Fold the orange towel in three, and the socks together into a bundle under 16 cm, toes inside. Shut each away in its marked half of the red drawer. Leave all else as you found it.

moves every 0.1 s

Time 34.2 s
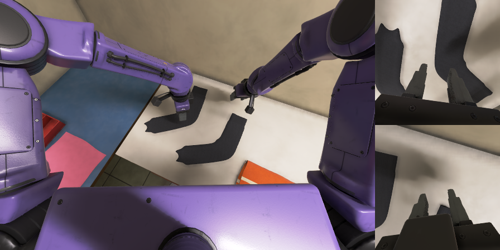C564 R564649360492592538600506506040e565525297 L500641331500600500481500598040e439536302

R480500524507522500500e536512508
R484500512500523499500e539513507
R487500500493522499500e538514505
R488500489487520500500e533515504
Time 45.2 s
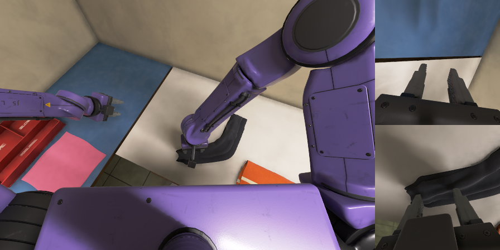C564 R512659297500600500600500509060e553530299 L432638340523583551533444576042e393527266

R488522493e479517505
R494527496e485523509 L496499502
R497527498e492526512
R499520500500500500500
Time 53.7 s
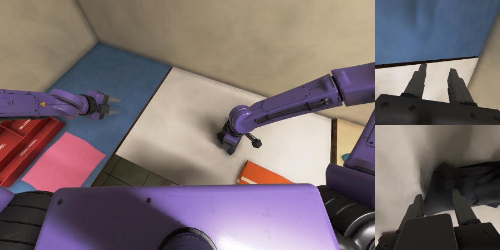C564 R552665308500600500551500586055e607547296 L430637341524582552534443575042e392527265

R500520499
R500511500
hold
hold
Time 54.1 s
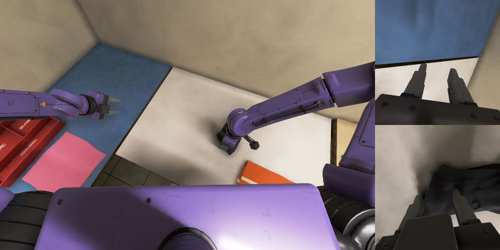C564 R552668308500600501551499586056e606549299 L430637341524582552534442575042e392527265

hold
hold
hold
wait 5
R501503501499500501490e504505499
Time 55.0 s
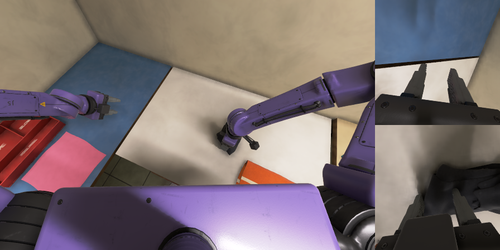C564 R552668308500600501551499586056e606549299 L430637341524582552534442575042e392527265

R502503502499500501490e504505499
R503504503498500501490e504505499
R503504503498499500490e502504500
R503504503499500500490
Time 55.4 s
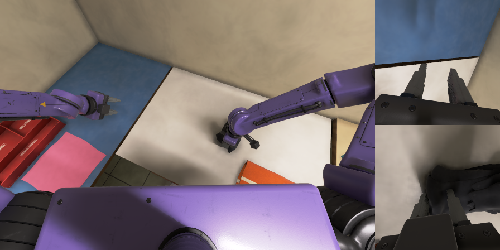C564 R552668309500600501551499586037e607550298 L430637341524582552534442575042e391528265

R503504503499500500490
R503504503499500500490
R503504503499500501490
R503504503499500501490
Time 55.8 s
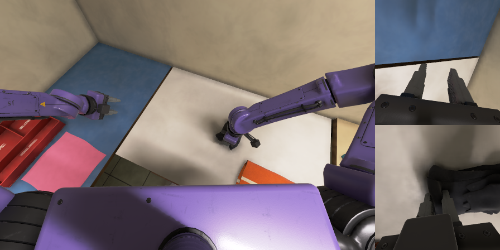C564 R553668310500600501551499586020e607550298 L430637341524582552534442575042e392527265

R503504504499500500490
R503504504499500500491
R503504505499500500493
R504504505499500500493
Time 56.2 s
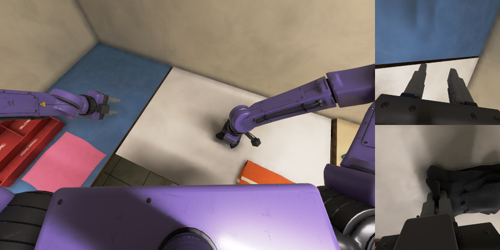C564 R553668311500600501551500586011e608550298 L430637341524582552534442575042e392527265

R504504505499500500494
R504504505500500500494
R504504505500500500495
R504504506
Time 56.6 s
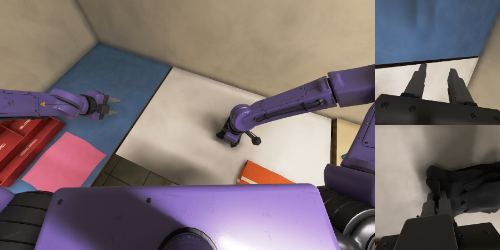C564 R554668312500600500551500586010e608550298 L430637341524582552534442575042e392527265

R504504506
hold
hold
hold
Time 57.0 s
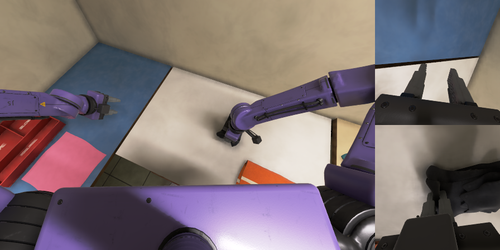C564 R555668314500600500551500586010e608550297 L430637341524582552534442575042e392527265

hold
hold
R502504501
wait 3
R504493505496500502500
R507481509492500504500e517496486
R511468516487500507500e525497479
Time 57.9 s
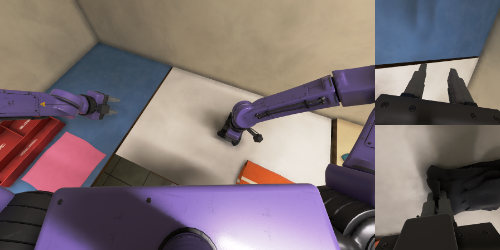C564 R555666314498600497551503586010e610549296 L430637341524582552534443575042e392527265

R513460522483500510500e527500477
R516462528481500511500e521507484
R519469534480500512500
R521482538479500512500
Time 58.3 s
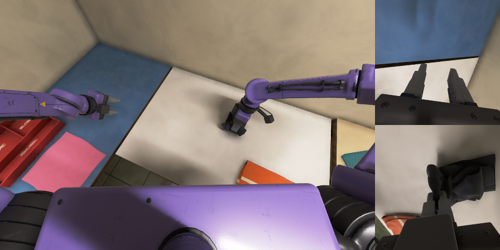C564 R560654323488597478549525583010e617551290 L430637341524582552534442575042e391528265

R522495539480500512500
R518506533482500512500
R514514526484500511500
R510519518486500509500
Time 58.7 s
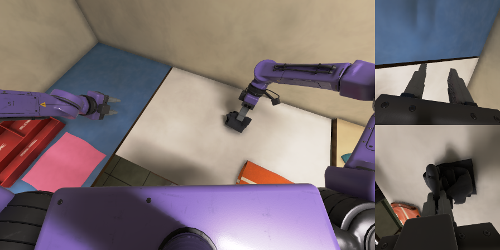C564 R567654334475587458544549575009e613559295 L430638341524582552534443575042e391528265

R508521513488500507500
R504516508492500505500
L500500500
hold
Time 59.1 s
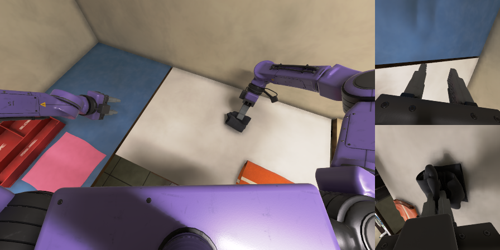C564 R569660337470580448540560569009e608568300 L430638341524582552534443575042e391528265

hold
hold
hold
R501500501500500500540
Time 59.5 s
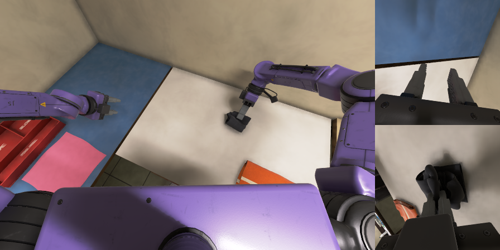C564 R569660337470580448540560569009e608568301 L430638341524582552534443575042e391528265

R501498501500500500540
R501497501500500500526
R501494501501501499500
R502486503507501496500
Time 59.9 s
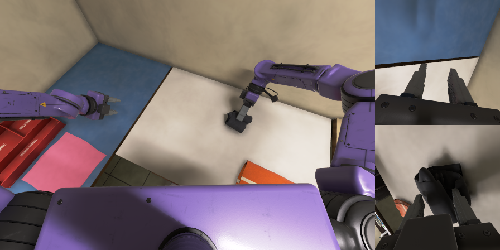C564 R569659338470580449540560569056e608567300 L430638341524582552534443575042e391528265

R503476506514502492500
R502471505518507487500e522463478
R501472503517514485500
R499480500513525485500
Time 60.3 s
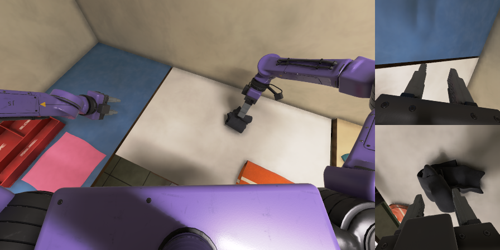C564 R570651339477591465552542575056e614557295 L430637341524582552534443575042e391528265

R498488500508533487500
R498494499504539488500
R498496498503541489500
R497497497502541489500e496477493
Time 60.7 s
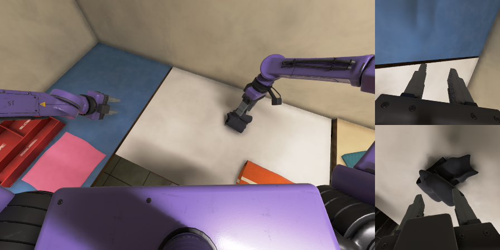C564 R569648339480596479579528554056e615548290 L430637341524582552534443575042e391527265

R497497496503541489500
R497498496503541489500
R498498496503541489500
R498498496503542490500
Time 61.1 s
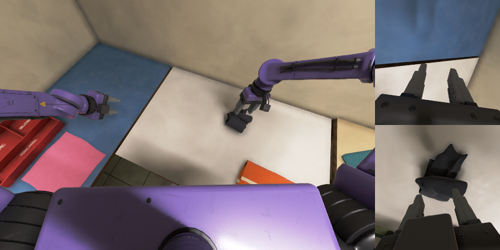C564 R568647338486599492599514507056e611539289 L430637341524582552534443575042e392527265

R499498495503542490500e469469503
R499498495503542489500e463469505
R499498495502539490500e460472505
R500498496502528492500e468480504
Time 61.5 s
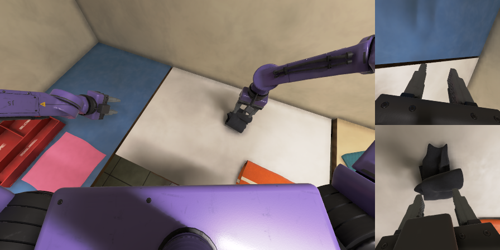C564 R568647336496600499592503461056e600529290 L430637341524582552534443575042e391527265

Re481489502
hold
R501501500500501500500
R501501500
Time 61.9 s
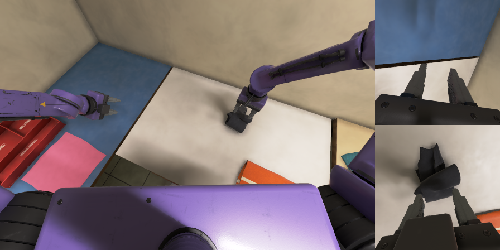C564 R568646336500600500586500449056e595526291 L430637341524582552534443575042e391527265

hold
R501501500500493500496
R505503501500480501500
R509505501499468502500
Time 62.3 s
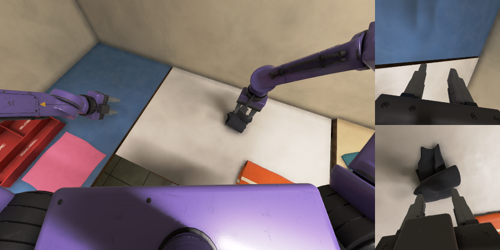C564 R569647336500600500590500455052e597527291 L430637341524582552534443575042e392528265

R512506502499460502500
R513507502499458502500e531522495
R513507502500457502500e530523494
R512507502500458502500e528523494
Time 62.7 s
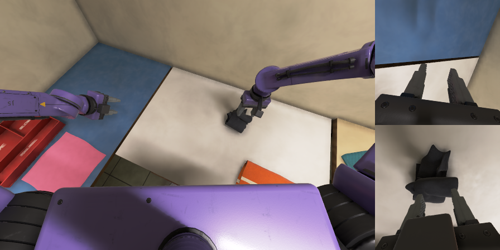C564 R572649336497600498600503500052e606533289 L430637341524582552534443575042e391527265

R512507502500458502500e525522494
R512507502500458502500e521521495
R512507502500457502500e519521495
R511508501500457502500e516520496
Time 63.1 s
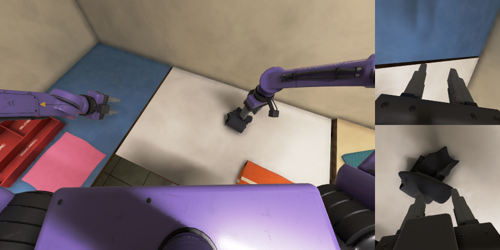C564 R576651337496600497588505547052e614540287 L430637341524582552534443575042e391527265

R510508501500457502500e514520497
R509511501500462501500e511520499
R510514501500469501500
R509519502500479501500
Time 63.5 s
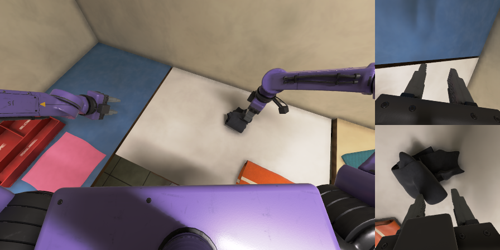C564 R579655337496600495559507580052e618547287 L430637341524582552534443575042e391527265

R507525501500488500500
R504529501500495500500
R501531500
R500525500
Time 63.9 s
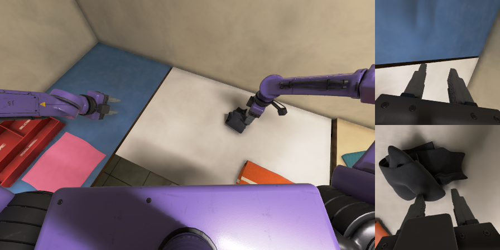C564 R581663338496600494550507586052e618552289 L430637341524582552534443575042e391527265

R500516500
hold
hold
hold
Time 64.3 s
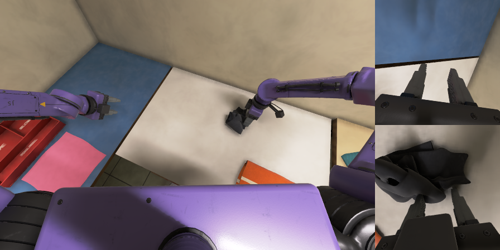C564 R581667338496600494550507586052e617554291 L430637341524582552534442575042e391527265

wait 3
R500503500
R500504500
hold
hold
R500503499500500499460
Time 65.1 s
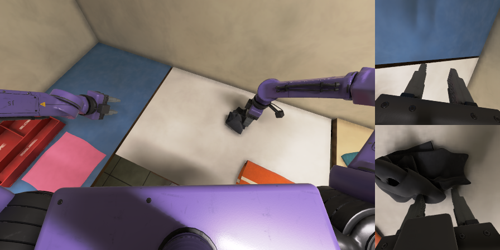C564 R581667338496600494550508586052e617554291 L430637341524582552534442575042e392527265

R499503498500500499460
R499502497501501499465
R499501497
R498501496
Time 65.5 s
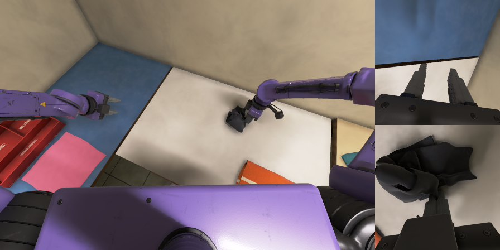C564 R581667337496600494551507586004e617553291 L430637341524582552534443575042e392527265

R498501496500500500500
R498501496
R498501496
R498501495
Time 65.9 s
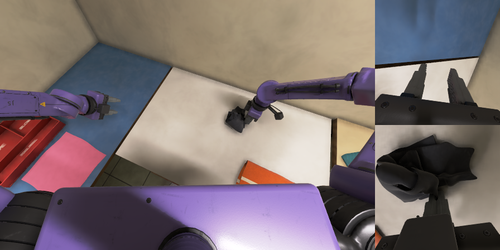C564 R580667336496600495551507586004e617553291 L430637341524582552534443575042e392527265

R498501495
R498500495
R498500496
R498500496e501500499
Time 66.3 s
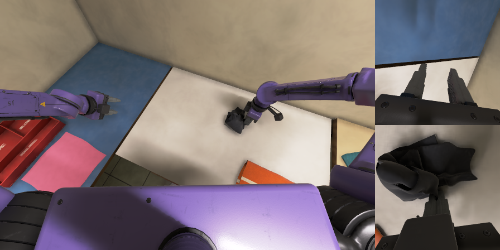C564 R579667335496600494551507586004e617552291 L430637341524582552534443575042e391527265

R498500496e502502499
R498500496
R498500496
hold
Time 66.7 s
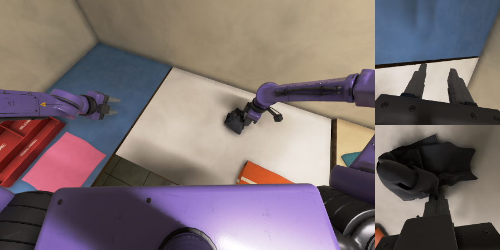C564 R579667334496600494551507586004e617553290 L430637341524582552534443575042e391528265

hold
hold
hold
R499489498
R497477496
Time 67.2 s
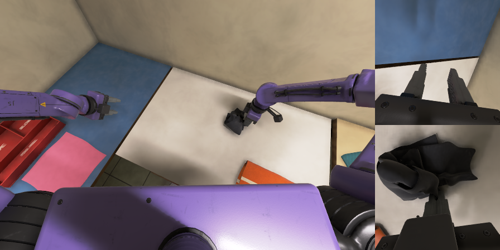C564 R579667333496600494551507586004e617552290 L430638341524582552534443575042e391528265

R493465491
R489460484501500499500
R482461473504500497500e505472479
R476466464507500495500
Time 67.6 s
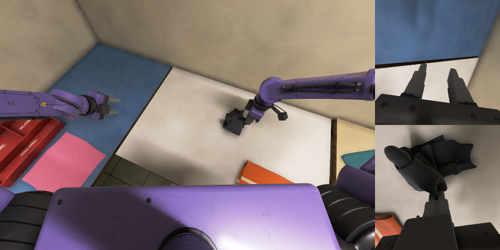C564 R575655329497600496551505586004e619544284 L430638341524582552534443575042e391528265

R474479460511500493500
R476492462515500490500e479470502
R478505464518500489500e470478516
R479513466519500489500e464491528
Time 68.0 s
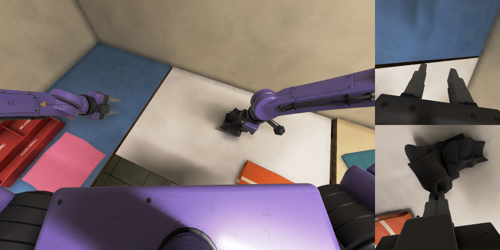C564 R568650317508599511550486585004e614535283 L430637341524582552534443575042e392527265

R481519469517500491500e464505535
R483522474515500492500e465518539
R486524479513500494500
R488526482512500494500
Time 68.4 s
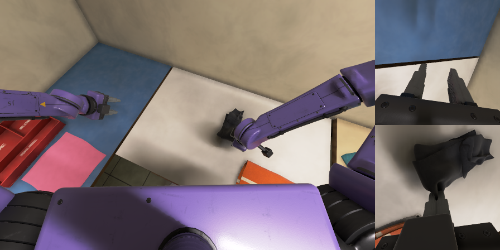C564 R562657307518594529548466581004e602538295 L430637341524582552534443575042e391527265

R489527483511500495500
R490525485510500495500
R492518489507499497500
hold
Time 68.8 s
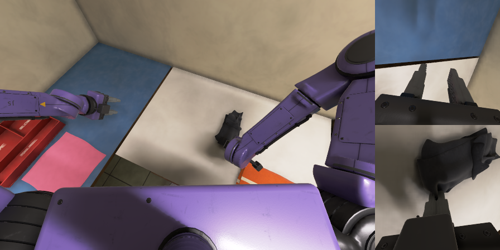C564 R559665302524589539545455577004e591550306 L430637341524582552534443575042e392527265

R499503498502500500500
hold
hold
R500500500
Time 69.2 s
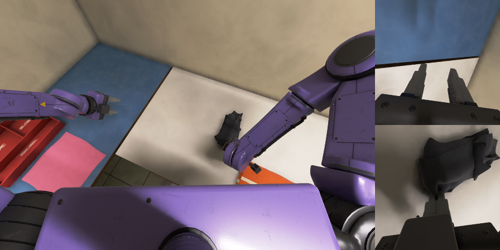C564 R558666302523588540545453576004e590551307 L430637341524582552534443575042e391528265

hold
hold
R500499500500500500532
R500498500
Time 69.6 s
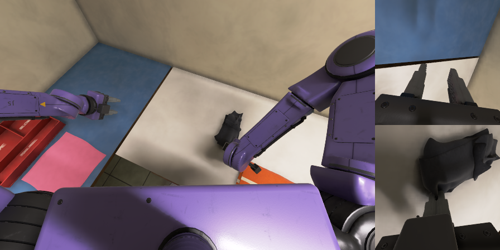C564 R558666302524588540545453576012e590551307 L430637341524582552534443575042e391528265

R500497499
R500495499499500500500
R501487499491503505500
R502479501483506511500
